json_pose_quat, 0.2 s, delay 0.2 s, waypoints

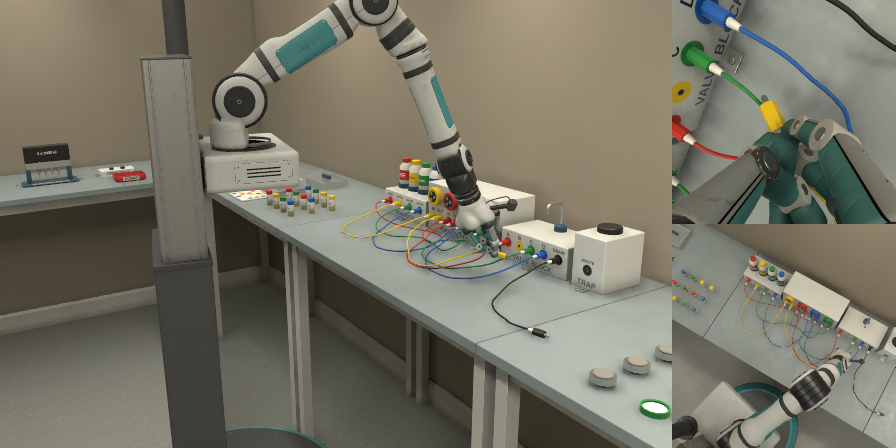R 641 -88 63, 41 -1 -91, -88 24 -40, 17, tips 0 30 94, 9 -2 147, -2 -7 133, 7 -11 113, -10 -2 148. Base. Camera -125 -1477 578, 25 93 -27, 96 -27 -3
{"arm": {"position": [0.641, -0.088, 0.063], "rotation": [0.164, -0.603, 0.769, -0.134], "gripper": 0.017, "thumb": [0.000, 0.030, 0.094], "index": [0.009, -0.002, 0.147], "middle": [-0.002, -0.007, 0.133], "ring": [0.007, -0.011, 0.113], "little": [-0.010, -0.002, 0.148]}, "base": [0.000, 0.000, 0.000]}

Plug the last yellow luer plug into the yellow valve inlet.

{"arm": {"position": [0.663, -0.060, 0.061], "rotation": [0.229, -0.692, 0.668, -0.153], "gripper": 0.018, "thumb": [0.000, 0.028, 0.099], "index": [0.003, -0.002, 0.144], "middle": [-0.003, -0.008, 0.133], "ring": [0.010, -0.014, 0.107], "little": [-0.003, -0.001, 0.145]}}
